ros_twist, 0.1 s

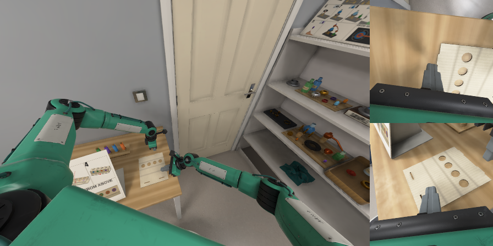R 445 261 55, -21 79 -58, 96 26 0, 0. L 572 384 44, 0 1 -100, -86 -52 -1, 0. Base. Camera 135 27 794, 69 21 -69, 29 -96 0

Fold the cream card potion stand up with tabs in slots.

right_twist: {linear: {x: 0.007, y: -0.001, z: -0.061}, angular: {x: 0.00, y: 0.00, z: 0.00}}
right_gripper: {position: 0.000}
left_twist: {linear: {x: 0.008, y: -0.006, z: -0.031}, angular: {x: 0.00, y: 0.00, z: 0.00}}
left_gripper: {position: 0.000}
cmd_vel: {linear: {x: 0.000, y: 0.000}, angular: {z: 0.00}}
